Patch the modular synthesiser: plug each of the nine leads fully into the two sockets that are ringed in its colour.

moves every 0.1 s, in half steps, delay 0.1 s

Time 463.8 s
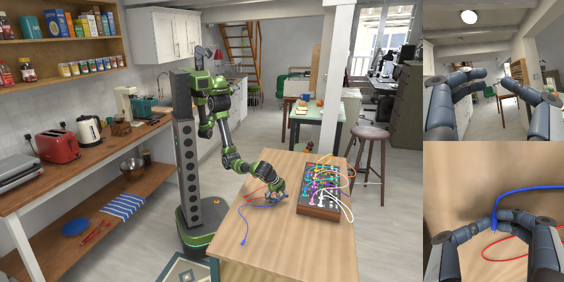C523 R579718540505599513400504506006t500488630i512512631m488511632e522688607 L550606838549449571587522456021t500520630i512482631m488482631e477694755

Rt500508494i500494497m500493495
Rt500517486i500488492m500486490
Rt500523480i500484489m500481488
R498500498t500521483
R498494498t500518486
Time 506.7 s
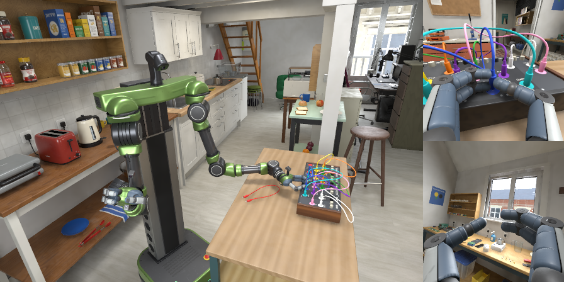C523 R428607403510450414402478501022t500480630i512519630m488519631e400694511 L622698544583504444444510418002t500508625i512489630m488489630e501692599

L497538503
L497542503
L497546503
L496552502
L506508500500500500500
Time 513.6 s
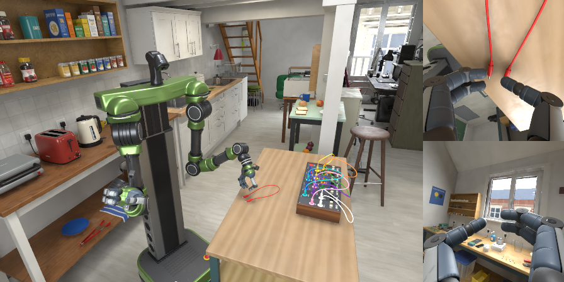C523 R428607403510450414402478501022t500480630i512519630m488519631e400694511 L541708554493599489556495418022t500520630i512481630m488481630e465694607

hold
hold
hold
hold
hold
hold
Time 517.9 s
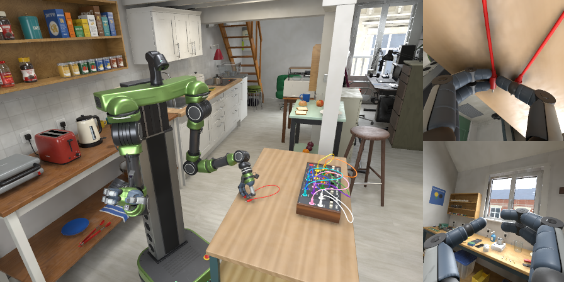C523 R428607403510450414402478501022t500480630i512519630m488519631e400694511 L540718554491599489552496415006t500512629i512489630m488489630e462693608

Lt500478481i500516489m500518488
L503502500t500480484
L503496500t500482487m500518489
L503486500t500483487
L503474500
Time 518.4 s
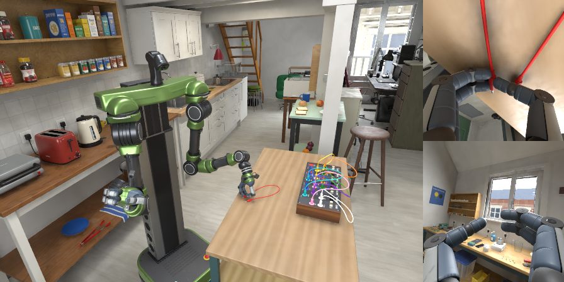C523 R428607403510450414402478501022t500480630i512519630m488519631e400694511 L540718554490599489552496415002t500508625i512489630m488489630e463693608

L503466500
L501462501
L503464500
L503468500
L503476500
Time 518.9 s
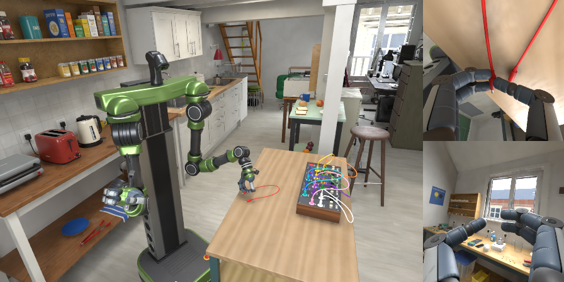C523 R428607403510450414402478501022t500480630i512519630m488519631e400694511 L540710554491599489552495415002t500508625i512489630m488489630e466694607

hold
hold
hold
hold
L520482505
L538462509503500500500
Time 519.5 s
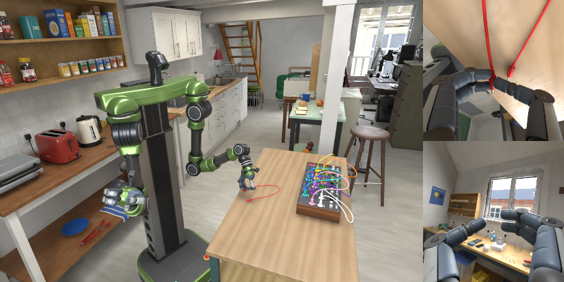C523 R428607403510450414402478501022t500480630i512519630m488519631e400694511 L540708554491599489552496415002t500508625i512489630m488489630e467694606

L555440514506500497500
L565432518508500497500
L570430522513498493500
L573432528515496490500
L573436534519492483500
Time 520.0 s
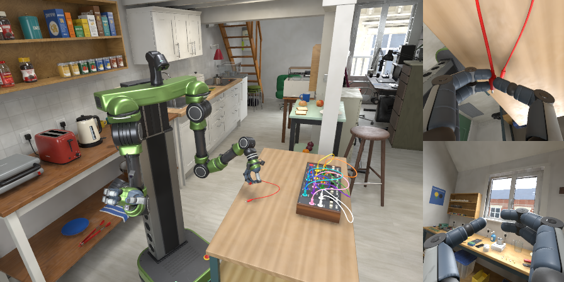C523 R428607403510450414402478501022t500480630i512519630m488519631e400694511 L551695557493600494552498415002t500508625i512489630m488489630e485695599

L574440538524488478500
L575444544526486473500
L576448545529484470500
L576452548530482468500
L575454549532482467500
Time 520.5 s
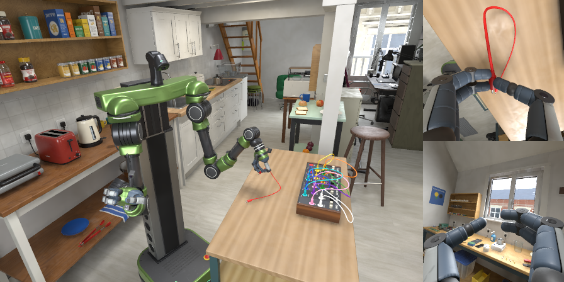C523 R428607403510450414402478501022t500480630i512519630m488519631e400694511 L566683566510599511560503420002t500508625i512489630m488489630e498693594

L573458554532486467500
L573462556532490467500
L574464562530500465500
L572468563530508465500
L569472566529516464500
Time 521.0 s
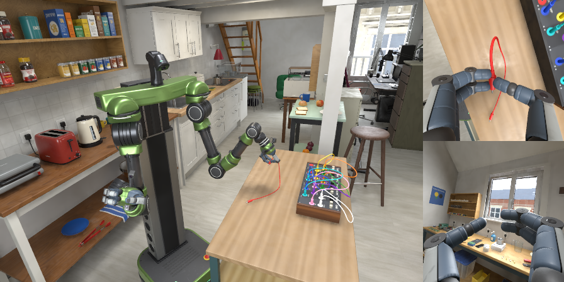C523 R428607403510450414402478501022t500480630i512519630m488519631e400694511 L581674577531590532566504425002t500508625i512489630m488489630e503691592

L567476569530520465500
L565480571529524464500
L562482571529524467500
L565486571528526465500
L567490569526526467500
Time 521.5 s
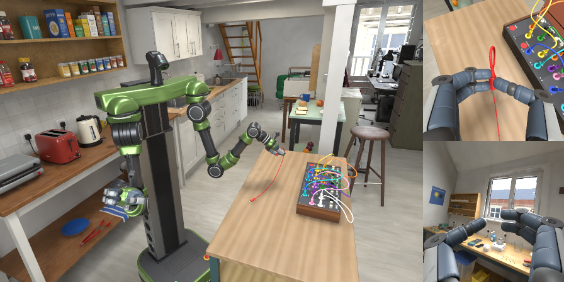C523 R428607403510450414402478501022t500480630i512519630m488519631e400694511 L595668592556572542555506417002t500508625i512489630m488489630e498693597

L568494568523530467500
L567496566519532468500
L566500564516538471500
L566504561512540473500
L565506557508542474500
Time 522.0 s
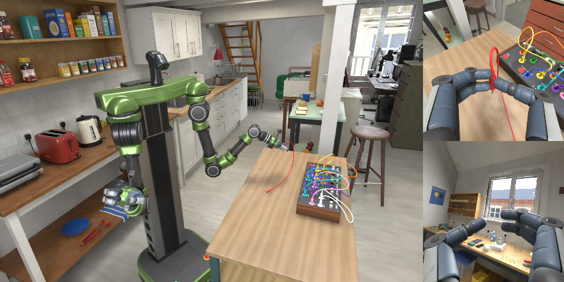C523 R428607403510450414402478501022t500480630i512519630m488519631e400694511 L608666605578551536537508407002t500508625i512489630m488489630e494694601

L566508552507544476500
L568510548507544476500
L572512544507544476500
L577514535505544477500
L580516527502546477500
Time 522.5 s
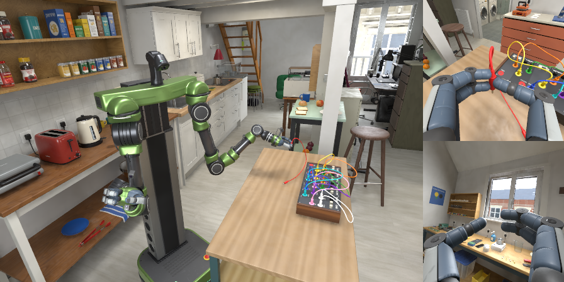C523 R428607403510450414402478501022t500480630i512519630m488519631e400694511 L622667614593536512509509401002t500508625i512489630m488489630e501692607

L584516514500546480500
L586518502498546482500
L587518490498546482500
L587522481495546482500
L583526474494546483500
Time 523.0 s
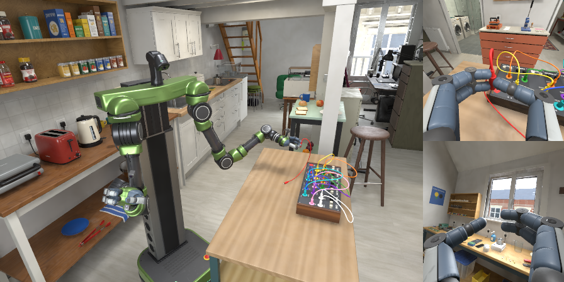C523 R428607403510450414402478501022t500480630i512519630m488519631e400694511 L639669615596522481478510403002t500508625i512489630m488489630e517686615

L580534471494546483500
L567552476495546485500
L551568482497542486500
L528584491497532489500
L511590497498520493500
